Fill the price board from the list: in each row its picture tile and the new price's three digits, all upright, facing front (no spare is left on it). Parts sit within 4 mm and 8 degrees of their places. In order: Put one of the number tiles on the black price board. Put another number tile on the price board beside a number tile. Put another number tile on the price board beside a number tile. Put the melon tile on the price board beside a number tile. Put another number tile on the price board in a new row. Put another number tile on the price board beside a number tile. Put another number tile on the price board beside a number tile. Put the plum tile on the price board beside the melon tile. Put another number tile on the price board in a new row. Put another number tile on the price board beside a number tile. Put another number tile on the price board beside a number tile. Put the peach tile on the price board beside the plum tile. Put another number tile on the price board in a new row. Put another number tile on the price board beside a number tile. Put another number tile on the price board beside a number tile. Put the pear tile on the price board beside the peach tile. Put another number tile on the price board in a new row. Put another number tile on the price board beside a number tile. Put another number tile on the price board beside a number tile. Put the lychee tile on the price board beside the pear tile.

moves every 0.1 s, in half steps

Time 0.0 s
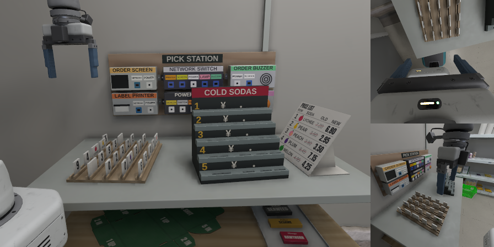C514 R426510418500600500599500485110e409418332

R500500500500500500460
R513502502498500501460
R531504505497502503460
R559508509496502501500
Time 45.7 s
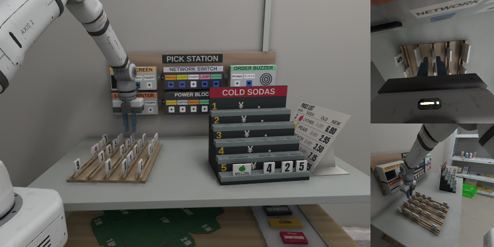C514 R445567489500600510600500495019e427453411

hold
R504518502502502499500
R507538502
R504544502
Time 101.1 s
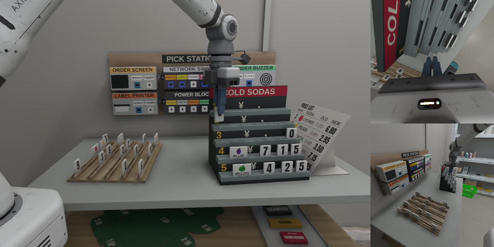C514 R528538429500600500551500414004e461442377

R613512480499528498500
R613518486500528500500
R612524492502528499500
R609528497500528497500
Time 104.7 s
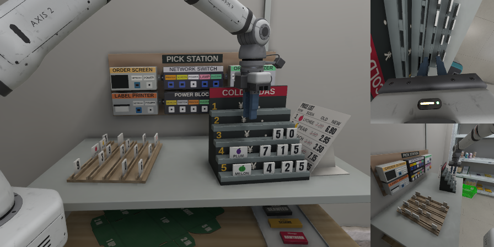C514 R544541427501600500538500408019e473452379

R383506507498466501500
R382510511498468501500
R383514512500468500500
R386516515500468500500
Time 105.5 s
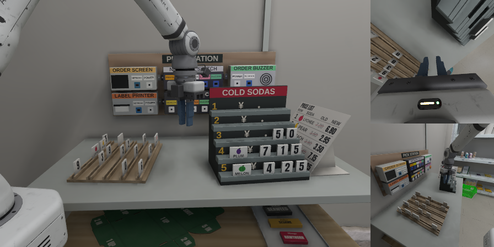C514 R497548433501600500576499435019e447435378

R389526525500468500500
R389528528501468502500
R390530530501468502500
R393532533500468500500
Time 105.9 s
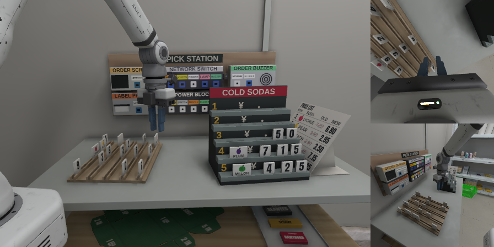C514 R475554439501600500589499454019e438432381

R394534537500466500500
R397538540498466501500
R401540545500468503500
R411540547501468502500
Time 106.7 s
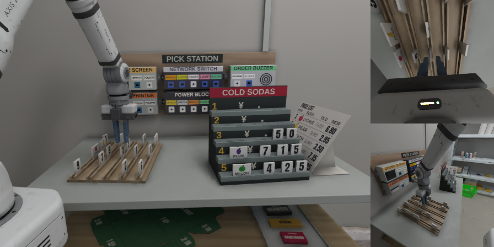C514 R444567456501600500600499493019e426439396

R497502505501496502500
R500498500
R500500500
hold
R500510500
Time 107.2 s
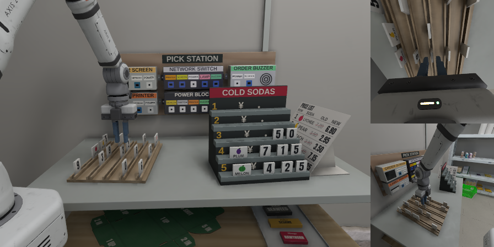C514 R444567456500600500600500494019e426439396

R500528500
R500540500
R500538500
R502526499
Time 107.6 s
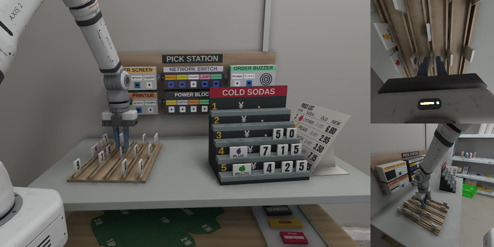C514 R444574456500600500600500494019e427442400

R500514497
R500506500
hold
hold
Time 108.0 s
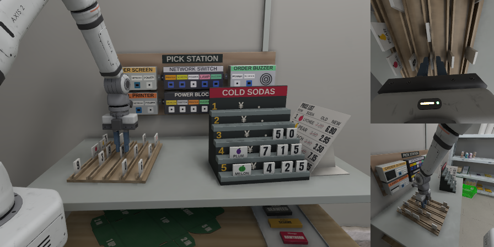C514 R444576456500600500600500494019e428444401

R500500500500500500481
hold
hold
hold
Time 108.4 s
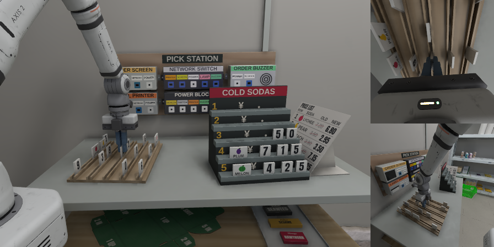C514 R444576456500600500600500494005e428444401

hold
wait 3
R502480499
R502458496500502500500
R510438478500508500500
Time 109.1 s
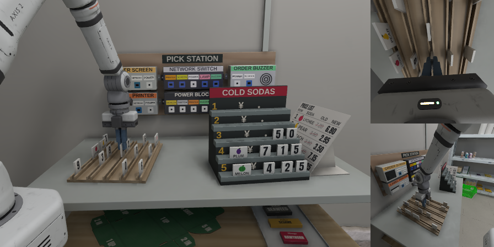C514 R444572456500600500600500493004e427441399

R522430459500516500500
R545428445500526500500
R565432440500532500500
R583442443500536500500
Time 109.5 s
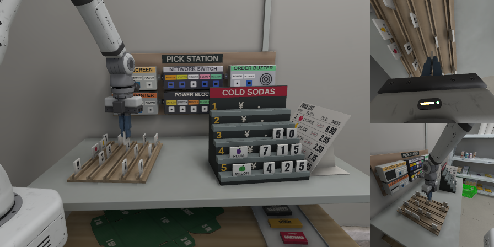C514 R452558446500600501597500477004e428433386

R594450447499536498500
R602460453497536500500
R605468459499536498500
R607474462499536498500
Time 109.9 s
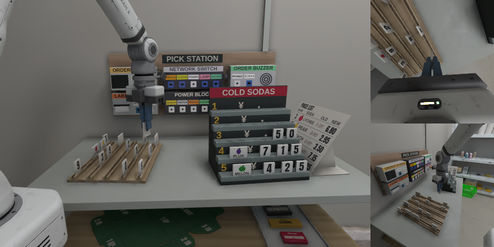C514 R472550436500600500589500453004e435430377

R609478463499536498500
R611484466500534500500
R615488471500534500500
R615490473500536500500
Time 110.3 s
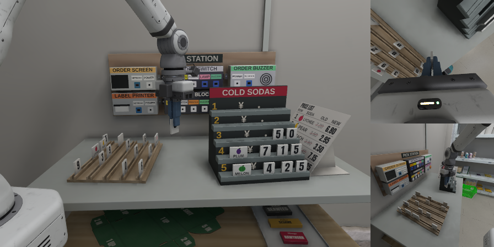C514 R495546429500600500574500433004e444432374

R615492476499536498500
R615496479499536498500
R616498483499536498500
R617502488502536499500
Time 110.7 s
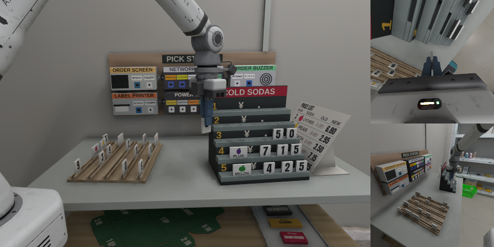C514 R518545424500600499555500416004e456438375

R618504492502534499500
R618508498500534500500
R616512505499536498500
R607516515499536498500
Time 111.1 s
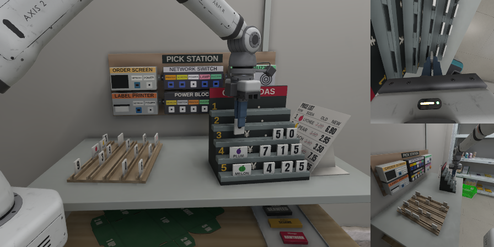C514 R542547423499600499532500405004e471450378

R592516523500534497500
R566516527502530499500
R541512525502522499500
R516506515500512500500
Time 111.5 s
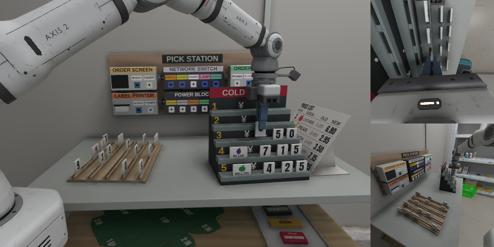C514 R557550428500600500512500401004e481463382

R505500506
hold
hold
hold
R500506500
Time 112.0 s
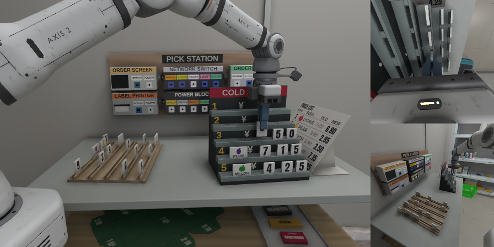C514 R557550429500600499510499401004e481465382

R500514500
R500522500
R499524498
R499522498
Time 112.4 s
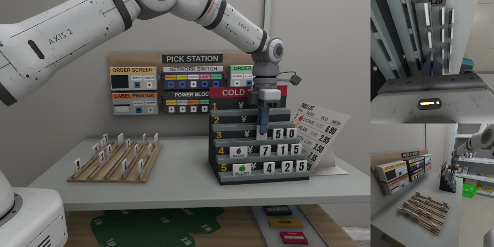C514 R557554429500600499510499401004e482466383

R500520500
R502512499
hold
hold
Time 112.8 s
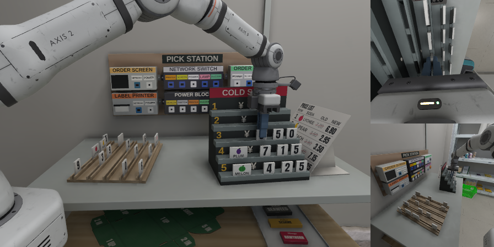C514 R557556429500600500510500401004e483467383

R500500500500500500515
hold
hold
hold
hold
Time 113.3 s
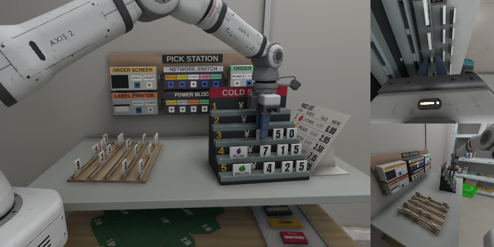C514 R557556429500600500510500401019e483467383

hold
R500488500
R500468500
R495444494500496500500
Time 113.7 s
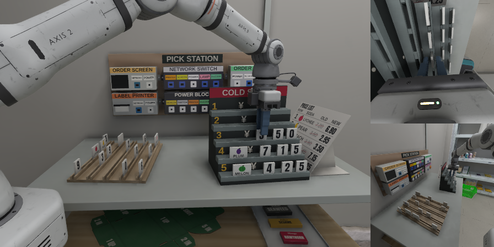C514 R557552429500600500510500401019e482466383

R481432485500488500500
R457430484500480500500
R427432495500472500500
R404444512500466500500
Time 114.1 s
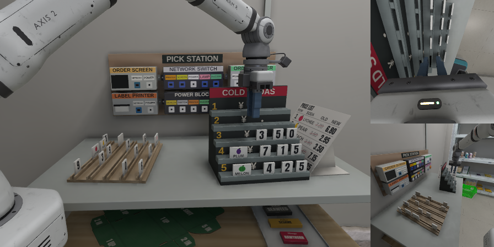C514 R547539427500600500526500403019e474454379

R394458524500464500500
R390472533500464500500
R390482538500464500500
R389490544500464500500
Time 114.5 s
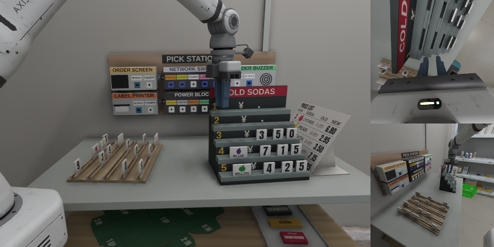C514 R525533434501600500550499413019e459441378

R393498548498464501500
R395506553498464501500
R397514559501464502500
R400520562501464502500
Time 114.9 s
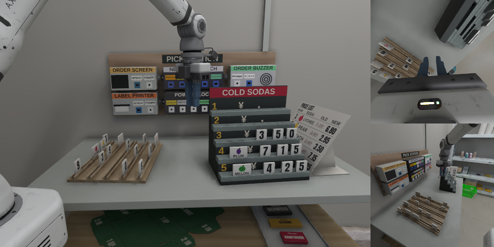C514 R503535445501600500570499428019e449437381

R405526565500464500500
R411534568500464500500
R415542572501464502500
R422548574501464502500
